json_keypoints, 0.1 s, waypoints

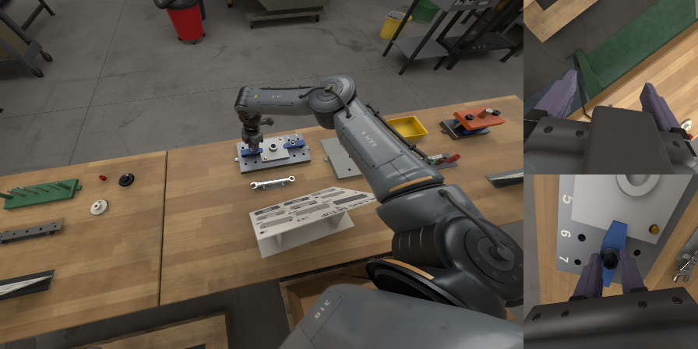R 608 -340 85, 0 0 -100, -100 5 0, 27. L 314 474 120, 27 22 -94, 91 28 32, 94. Base. Head -41 63. Camera 207 -42 778, 34 -30 -89, -66 -75 0
{"right": {"points": [608.5, -340.3, 205.4, 632.0, -341.5, 85.4, 584.8, -339.0, 85.4]}, "left": {"points": [282.0, 448.0, 232.8, 365.5, 490.0, 138.3, 262.3, 458.3, 101.8]}, "base": [0.0, 0.0, 0.000], "head": [-0.722, 1.099]}

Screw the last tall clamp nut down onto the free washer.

{"right": {"points": [608.7, -340.4, 206.4, 623.2, -321.9, 86.4, 594.1, -359.1, 86.5]}, "left": {"points": [283.0, 448.5, 233.7, 366.1, 489.7, 138.6, 262.4, 458.7, 102.8]}, "base": [0.1, 0.2, 0.000], "head": [-0.720, 1.100]}
